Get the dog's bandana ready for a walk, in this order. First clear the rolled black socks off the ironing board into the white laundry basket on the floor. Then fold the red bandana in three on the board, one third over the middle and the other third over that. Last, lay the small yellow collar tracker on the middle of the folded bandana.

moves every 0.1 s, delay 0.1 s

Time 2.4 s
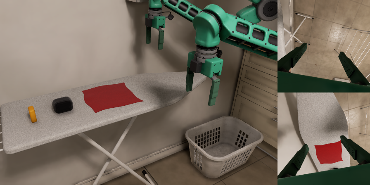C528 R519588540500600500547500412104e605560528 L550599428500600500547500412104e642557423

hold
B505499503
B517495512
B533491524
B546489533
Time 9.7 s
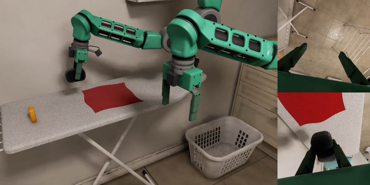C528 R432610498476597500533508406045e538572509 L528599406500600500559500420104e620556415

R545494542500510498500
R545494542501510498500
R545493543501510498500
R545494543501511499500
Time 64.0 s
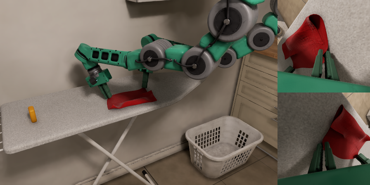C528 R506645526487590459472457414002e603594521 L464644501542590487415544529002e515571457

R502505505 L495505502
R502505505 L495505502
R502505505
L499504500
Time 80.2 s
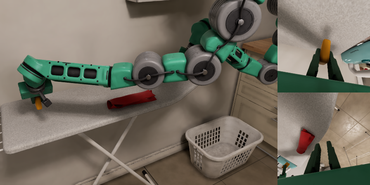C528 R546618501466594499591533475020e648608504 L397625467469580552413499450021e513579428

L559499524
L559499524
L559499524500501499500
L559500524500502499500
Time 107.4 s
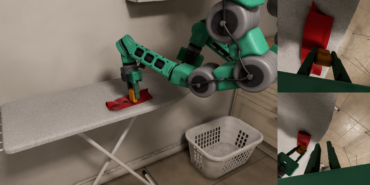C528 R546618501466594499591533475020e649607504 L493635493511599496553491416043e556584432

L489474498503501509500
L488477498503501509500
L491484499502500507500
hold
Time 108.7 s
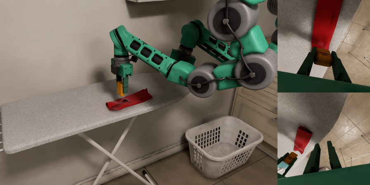C528 R533622500473596497596526491030e635603504 L475625485498600504554504416043e552585432

R452510495504482493540 L443498471503500503500
R452511495503482493540 L444498471504500503500
R452511495503481493537 L444497471504500503500
R453511496503481493500 L444497472504500503500
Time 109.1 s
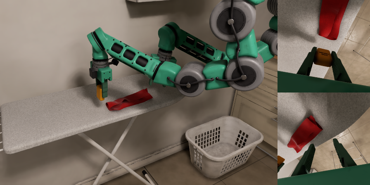C528 R515626498485599496597516516065e614596503 L453625474495600509553510416043e541584434

R453510496504482493500 L445497473503500503500
R452510496504482493500 L452498476503500503500
R452511496504482493500 L461498480
R457512496503484494500 L477499489
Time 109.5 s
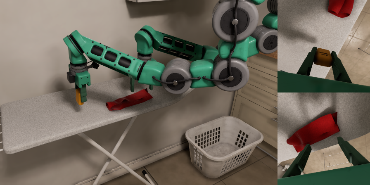C528 R497630497495600498592505539084e593582502 L434624465492599512553515416043e529581433

R465515497502487495500 L491500496
R476520498501492498500
R486524499
R494522499500499501500 L500500501501500500500
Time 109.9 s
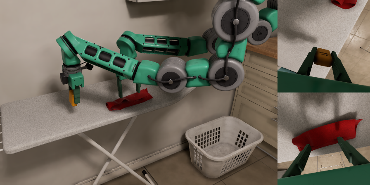C528 R487637496501600500586499551084e581570501 L432624464492599512553515416043e527581433

R497517499
R499513500
R500512499
R502508497500499500500
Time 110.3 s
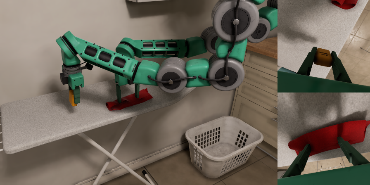C528 R486642496500600500586500551084e580570501 L432624464492599513553516417043e527581433

R503504493500497500500
R504501491500496500500
R505501491500497500500
R504500494500498500500
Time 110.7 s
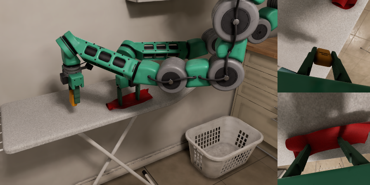C528 R488643493500600500584500554084e582571499 L432624464492599513553515417043e527581433

hold
R500500500
hold
hold
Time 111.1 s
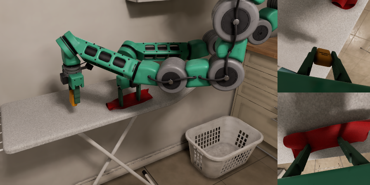C528 R488643492500600500584500555084e582572499 L432624464492599513553516417043e527581433

hold
hold
hold
hold
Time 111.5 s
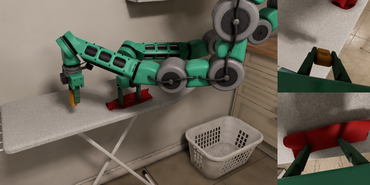C528 R488643492500600500584500555084e582572499 L432624464492599513553515417043e527581433

R501500498500499500500
R502500496500498500500
R503500494500497500500
R503500494500497500500
R503500494500497500500
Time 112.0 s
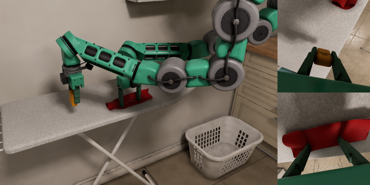C528 R489643491500600500582500557084e583573499 L432624464492599513553515417043e527581433

R503500495500497500500
hold
hold
hold
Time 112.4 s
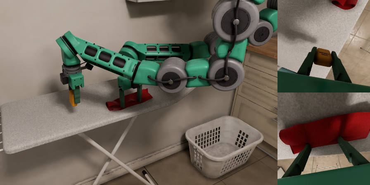C528 R490643489500600500580500560084e584574498 L432624464492599513553515417043e527581433

hold
hold
R501491499
R502483498
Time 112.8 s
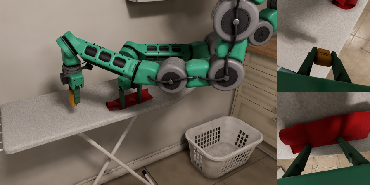C528 R490643489500600500580500560084e584574498 L432624464492599513553515417043e527581433

R504477498
R510478499
R522477503
R535477507500501500500 L503500501
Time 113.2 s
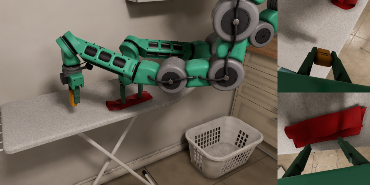C528 R492635489500600500580500560084e588577498 L432624464492599513553516417043e527581433

R546480510500504502500 L515500508499500499500
R552482511499508504500 L530501516499500497500e517508502
R556484511498511506500 L544502524499500496500
R558484511498513507500 L552503528499501495500
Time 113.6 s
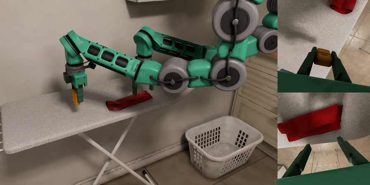C528 R509627492495600499584504554084e606590501 L439624468494599512553514416043e533583434

R558486510498514507500 L555502530498501494500
R558486510498514507500 L555502530498501494500
R557485511498514508500 L554502530499500494500
R557485511498514508500 L555502531499500494500
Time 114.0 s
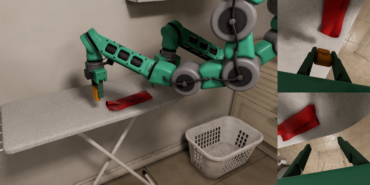C528 R531621495484599498591515538084e630599503 L459625479500600510553508416043e544583434

R550488510499512506500 L553503529499500495500
R539490508499510504500 L549503528500501496500
R522494505499506502500 L542505525
R509498502 L534507522501500498500e515504495
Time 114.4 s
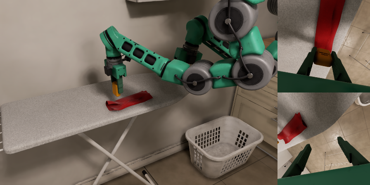C528 R549616499476597499594524524084e647602504 L479626490506599509553504415043e553583432

L528508519502500499500e513506495
L523507516502500500500e511507495
L515505510
L507503505501500500500
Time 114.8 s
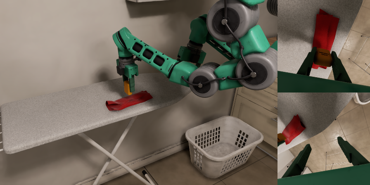C528 R550616499476597499594524523084e647602504 L490629497507599511553506415043e557585430

hold
hold
hold
hold
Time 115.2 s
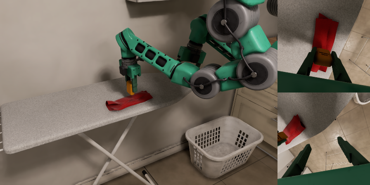C528 R550616499476597499594524523084e647602504 L491629497507599512553506415043e558585430

L486499492499500500500
L472498484498500499500
R500500500 L458496476498500499500
L452496473497500499500
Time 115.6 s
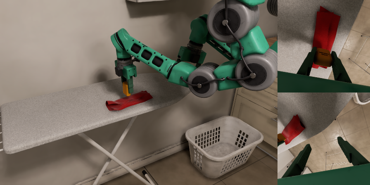C528 R550616499476597499594524523084e647602504 L482629493508599510553504415043e553584432

L448497470497500499500
L448498471497500499500
L448500471
L448504471498500500500
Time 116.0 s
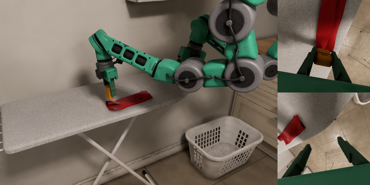C528 R550616499476597499594524523084e647602504 L463628482510599507553500415043e540580436

L449508471
R499500500500501500460 L449511472
R495502502500506501460 L454513474
R490504503501511502460 L462515479
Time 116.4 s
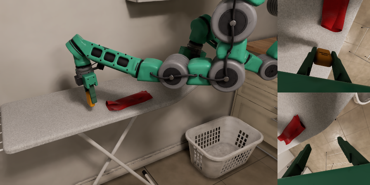C528 R549616499475597500595524521084e647603504 L444632471511599506553499415043e526578437

R486505504501516503500 L476518487
R484505505501519504500 L489521495
R484505506500521504500e495502499 L498520499e500513500
R484506507501521504500 L501516501500500500527
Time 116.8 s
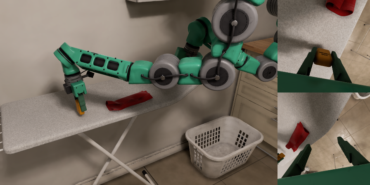C528 R543618501472596507596528498084e643604504 L437639468510599506553499415043e522580437

R483506507501521503500 L500508500
R482506506501521504460 L501503501
R483506506500521504461 L511497506500500501500
R484506506501521504500 L524496513501500501480
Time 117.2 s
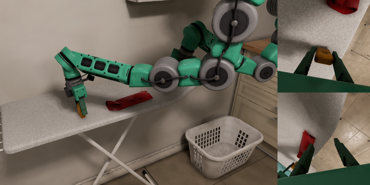C528 R537621504471594516590533472053e639604503 L438640468510599506553500415058e523582437

R485505507501521504500 L532494516504500504500
R484506506501521504500 L531494514508500507500
R485506505500521504500 L529493510513501510500
R485506506501521504500 L527494509515502512500
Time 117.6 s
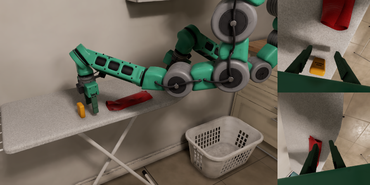C528 R531623506472593525577537449032e633605502 L450638474501599515552512416064e538587433

R485505506501521504500 L526494508516502513500
R484506506501521504500 L525494508517502514500
R484506506500521504500 L525493507517501514500
R485506506500520504500 L524492506516501514500
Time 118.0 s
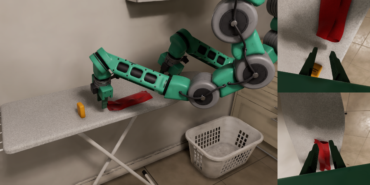C528 R525625508476591534558541430032e627604500 L460635476484592536546539420030e558594426

R487504505501518503500 L522492506514501512500
R490504504501514502500 L517494505511502509500
L509496503507501505500
R498501501500503501500
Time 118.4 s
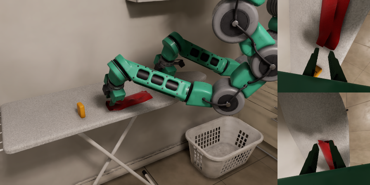C528 R521627510480590539543543421032e621602500 L467633478474583549538556427030e573595421

L501500501
hold
L500501500500500500500
L500500500
hold
L500501502502500501500
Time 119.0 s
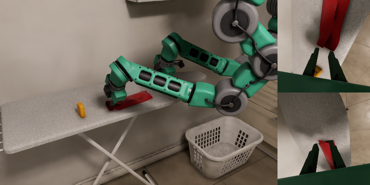C528 R521627510480590539542544420032e622602500 L467633478473582550538557427030e574595421

L499504504504500502500
L499507507506500503500
L498507508507500504500
L498507508508500505500
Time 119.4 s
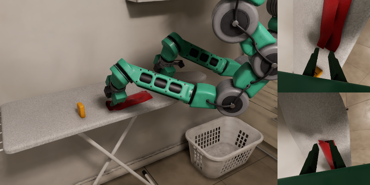C528 R521627510480590539542544420032e622602500 L467635480471579555537562430030e576596421

L498506507508500505500
L498508508507500504500
L497509509506500503500
L495509510
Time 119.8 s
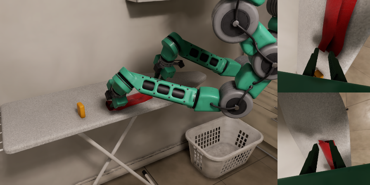C528 R521627510480590539542544420032e622602500 L466637483467571562533570437030e578598420

L494508511502500501500
L493505512
L494504513
L495501510
